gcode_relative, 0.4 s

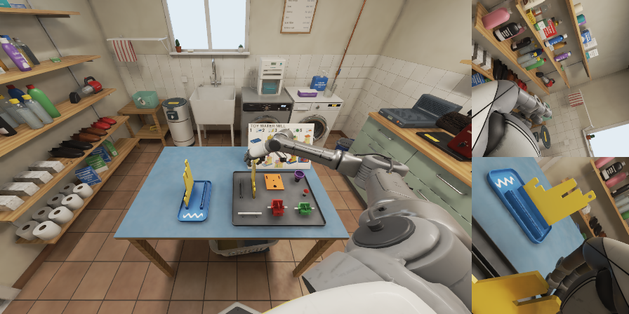R 657 -402 985, 32 -13 -94, 38 93 0, 26, tips 15 30 134, 25 71 136, 7 72 135, -11 72 131. L 508 351 1469, 69 -71 16, -72 -64 26, 104, tips 9 10 133, 25 -112 135, 6 -113 135, -11 -113 131. Base. Head -26 41. Camera 130 -37 1579, 68 -33 -65, -43 -90 0

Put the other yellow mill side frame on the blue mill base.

T1 G91 G1 X0.8 Y-0.7 Z-1.5 A0.0 B0.0 C0.0 S20.9
T1 M100 (thumb) 1.0 4.1 0.0
T1 M100 (index) 0.0 -4.0 0.0
T1 M100 (middle) 0.0 -3.0 0.0
T1 M100 (ring) 0.0 -3.2 -0.3
